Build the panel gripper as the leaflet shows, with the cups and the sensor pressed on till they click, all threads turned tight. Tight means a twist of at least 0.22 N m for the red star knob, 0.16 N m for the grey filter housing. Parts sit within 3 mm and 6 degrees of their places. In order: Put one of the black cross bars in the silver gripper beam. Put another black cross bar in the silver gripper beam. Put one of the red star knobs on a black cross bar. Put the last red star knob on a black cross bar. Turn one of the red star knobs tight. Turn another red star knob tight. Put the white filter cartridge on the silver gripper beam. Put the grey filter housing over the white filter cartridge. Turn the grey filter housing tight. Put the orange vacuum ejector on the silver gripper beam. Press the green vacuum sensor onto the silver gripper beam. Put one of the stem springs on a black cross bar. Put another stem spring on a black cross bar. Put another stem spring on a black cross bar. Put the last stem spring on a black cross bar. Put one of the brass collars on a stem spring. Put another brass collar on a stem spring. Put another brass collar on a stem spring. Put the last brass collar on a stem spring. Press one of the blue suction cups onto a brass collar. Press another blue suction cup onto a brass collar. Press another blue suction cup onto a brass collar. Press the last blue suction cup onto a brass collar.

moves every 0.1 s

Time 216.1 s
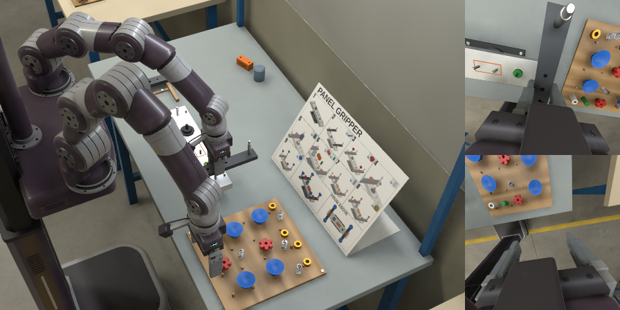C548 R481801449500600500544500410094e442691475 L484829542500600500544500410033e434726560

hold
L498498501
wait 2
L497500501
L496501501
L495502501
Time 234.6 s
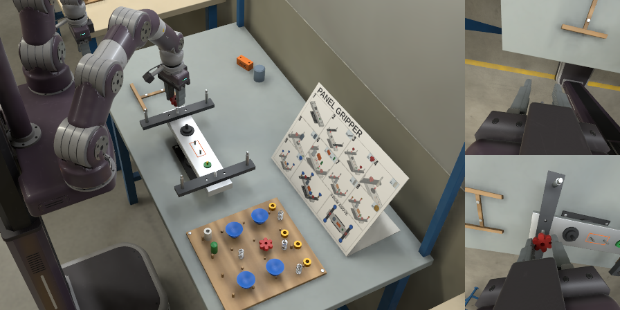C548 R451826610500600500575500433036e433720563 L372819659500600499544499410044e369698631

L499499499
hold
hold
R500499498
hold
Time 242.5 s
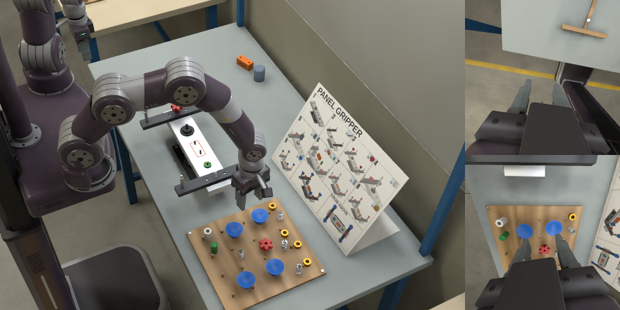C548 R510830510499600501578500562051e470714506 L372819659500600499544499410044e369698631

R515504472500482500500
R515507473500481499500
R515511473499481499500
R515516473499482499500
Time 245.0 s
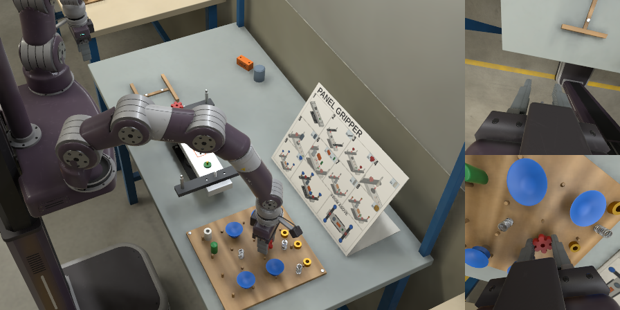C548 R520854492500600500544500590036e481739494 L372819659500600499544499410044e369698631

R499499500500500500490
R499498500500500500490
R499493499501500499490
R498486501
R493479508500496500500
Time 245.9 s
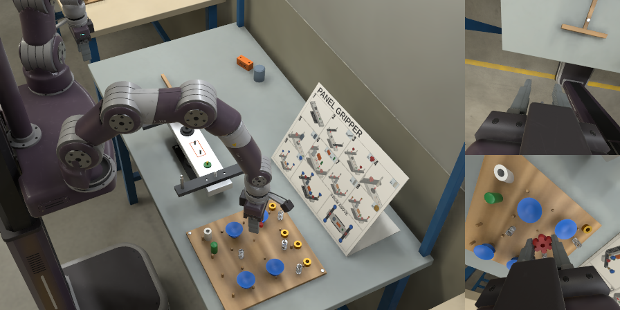C548 R512842504501600500529500596036e475724502 L372819659500600499544499410044e369698631

R469480541500486501500
R469481541501486501500
R469481541501486501500
R469480541501486501500
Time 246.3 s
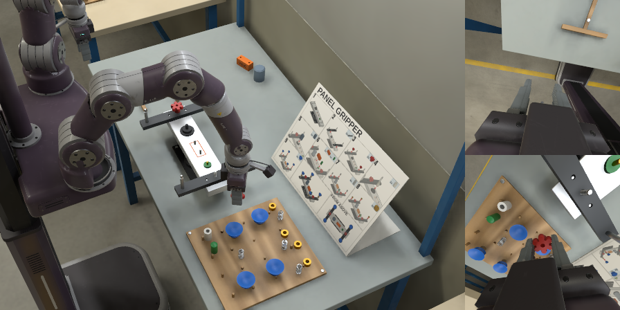C548 R499833521501600500509500600036e467714514 L372819659500600499544499410044e369698631

R469481541501486501500
R471483539501487501500
R474487534501488501500
R481494524501491501500
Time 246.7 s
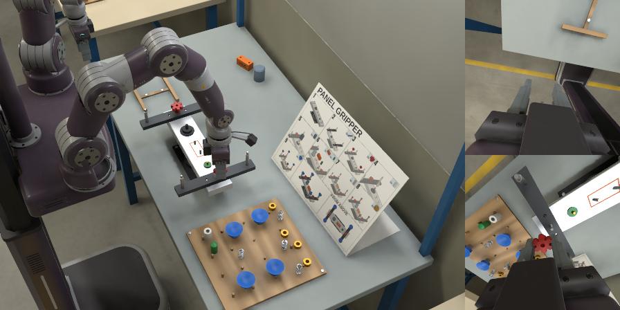C548 R488827537501600500492500600036e457707524 L371819659500600499544499410044e369698631

R489501514501494501500
R495502506
R499500501500499500500
hold
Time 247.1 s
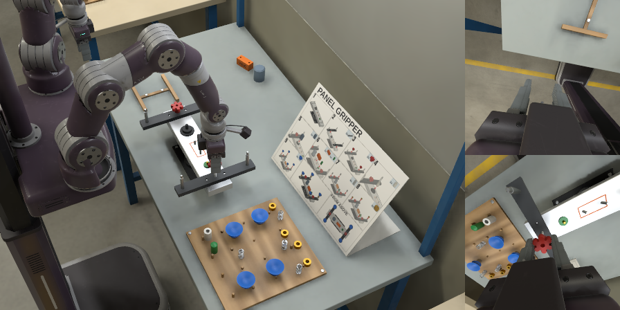C548 R484827542500600501484499599036e456707526 L372819659500600499544499410044e369698631

R499499499
hold
hold
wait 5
R500500499
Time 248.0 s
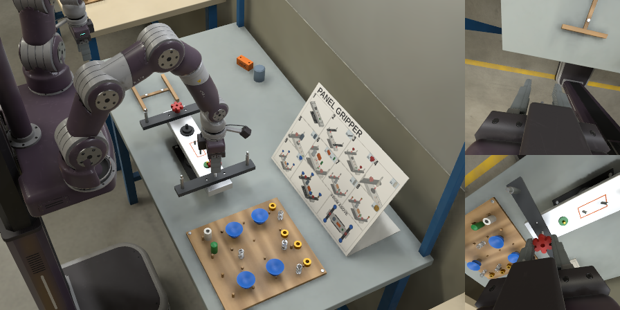C548 R484827542500600500484500599036e456707526 L371819659500600499544499410044e369698631

R501502499
R501503498
R500504498
R500504499
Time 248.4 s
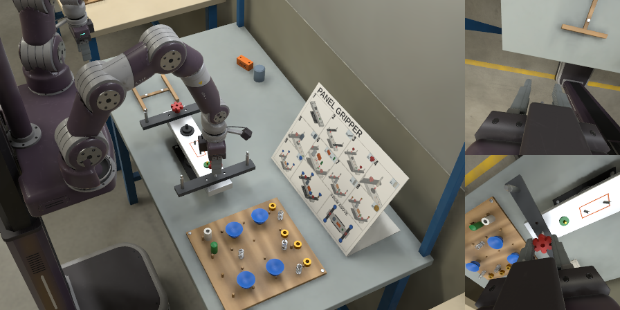C548 R484828542500600500484500599036e457708527 L372819659500600499544499410044e369698631

R500504499
R499504499
R499504499
R499505499
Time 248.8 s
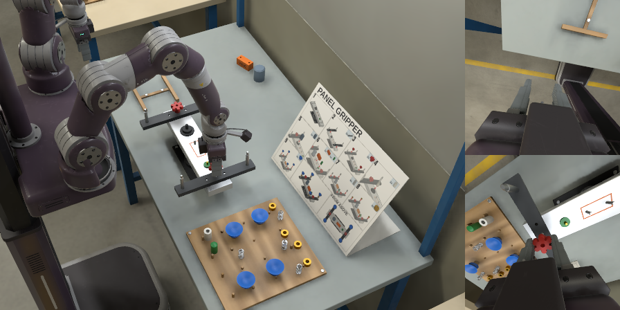C548 R484830542500600500484500599036e458710527 L371819659500600499544499410044e369698631

R499504498
R500504498
R500504499
R499504499
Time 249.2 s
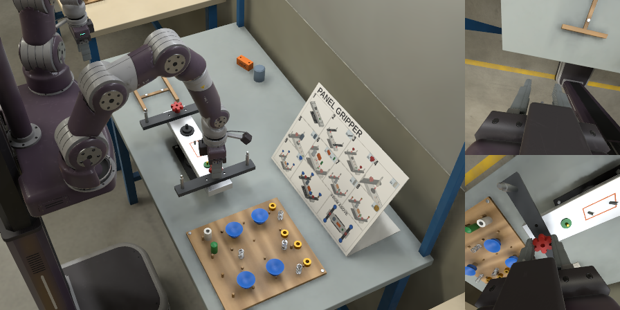C548 R484833542500600500484500599036e459711528 L371819659500600499544499410044e369698631

R499504499
hold
R500501499
hold
hold
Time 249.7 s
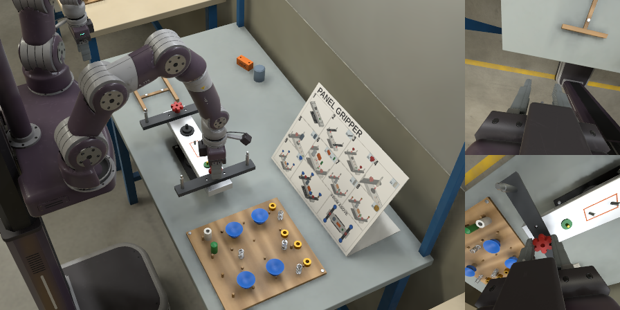C548 R484833542500600500484500599036e459712528 L371819659500600499544499410044e369698631

L503499497500497500507
L507499495500494500500
L511499492500490500500
L515500489500486500500
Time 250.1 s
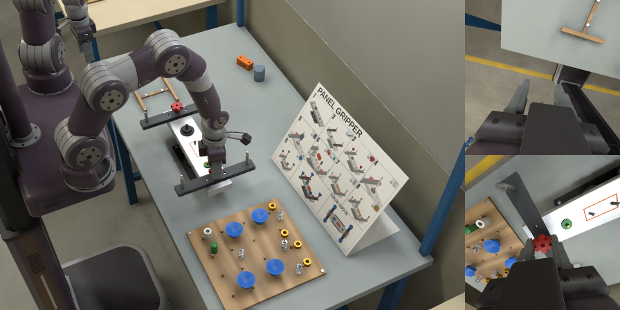C548 R484833542500600500484500599036e459712528 L373819658500600499550499413051e371698631

L519501487500484500500
L521501486500482500500
L521500485500481500500
L521500485500481499500
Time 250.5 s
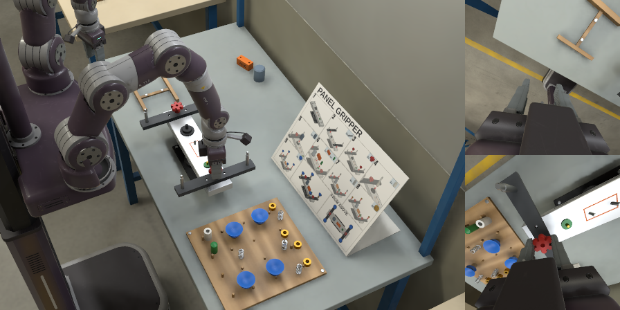C548 R484833542500600500484500599036e459712528 L383820652499600499573500431051e377697628

L521500485500481499500
L521501485500481500500
L522501486500481500500
L522500486500482499500
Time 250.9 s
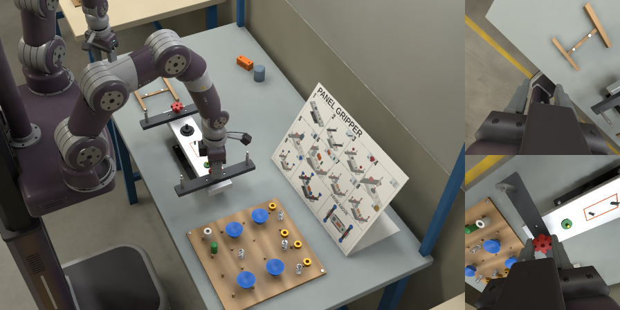C548 R484833542500600500484500599036e459712528 L392820646499600500589501455051e384697625

L521500485499481499500
L521501485499481499500
L522501486500481499500
L522500486500481499500
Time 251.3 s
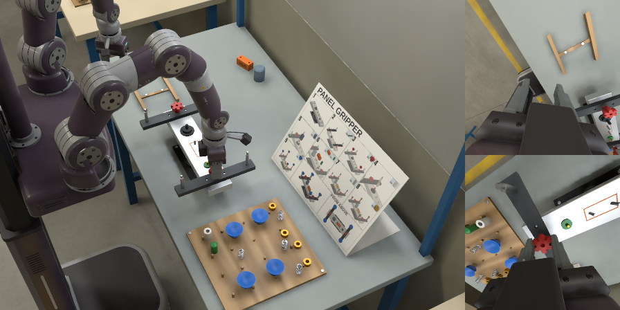C548 R484833542500600500484500599036e459712528 L401821640499600499598501482051e390697622

L521500485500481499500
L521501485500481500500
L522501485500481500500
L522500486500482499500
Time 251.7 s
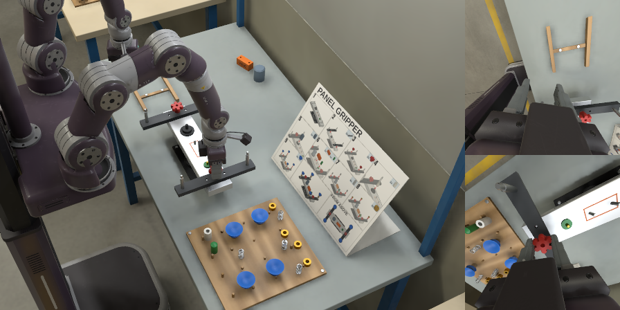C548 R484833542500600500484500599036e459712528 L410822634498600500599502511051e397698618

L522500486500482499500
L521500486500481499500
L521500485499481499500
L522501485499481499500
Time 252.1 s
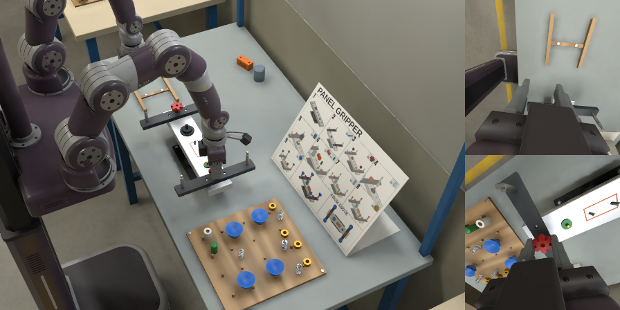C548 R484833542500600500484500599036e459712528 L418822629498600500594501535051e402699614

L522501486500481499500
L522500486500481499500
L521500485500481500500
L521501485500481500500
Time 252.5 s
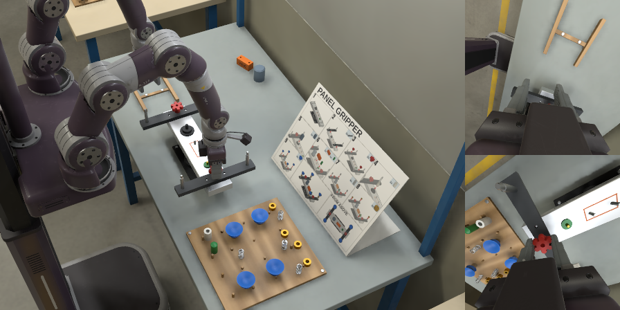C548 R484833542500600500484500599036e459712528 L429823622498600500578502563051e408700610

L522501486500481499500
L521500486499481499500
Re505499502 L521500486499482499500e504502496
L522501486500482499500
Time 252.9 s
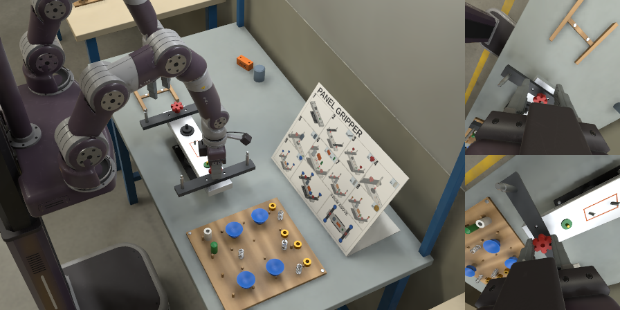C548 R484833542500600500484500599036e460712528 L438823617499600499557501582051e413702606

L521502486500481500500
L520502486500481500500
L519503487500483500500
L516505489500485499500
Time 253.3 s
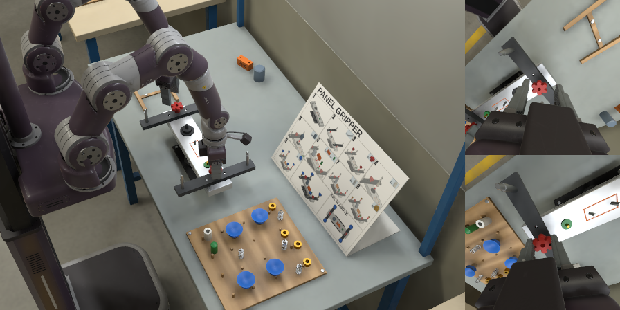C548 R484833542500600500484500599036e460711529 L447825611498600499532501595051e418705602

L511506492500488499500
L506505495500493499500
L502503498500497500500
hold
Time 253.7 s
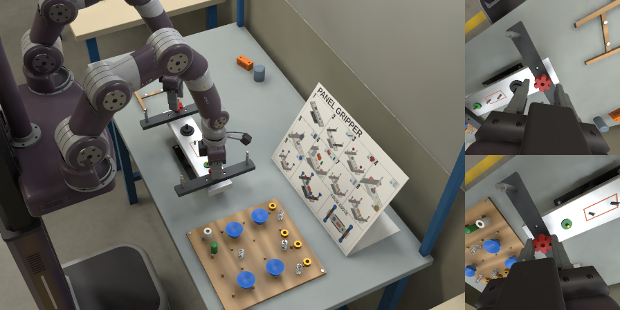C548 R484833542500600500484500599036e460711529 L450827609499600499520501598051e421708600

L500499499
hold
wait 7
L499501500500498500500
L500503500500497499500
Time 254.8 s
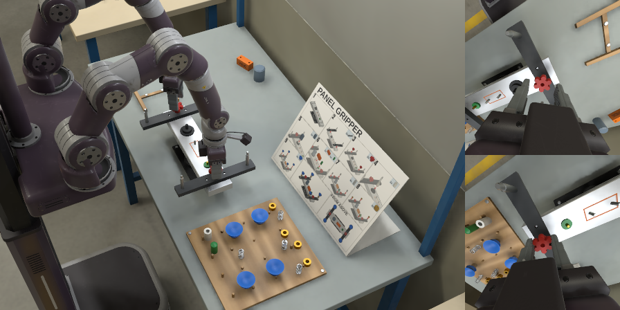C548 R484833542500600500484500599036e460711529 L450827609498600499519501598051e421708601

L500508500
L500512500500498500500
L499512500500499500500
L499509499
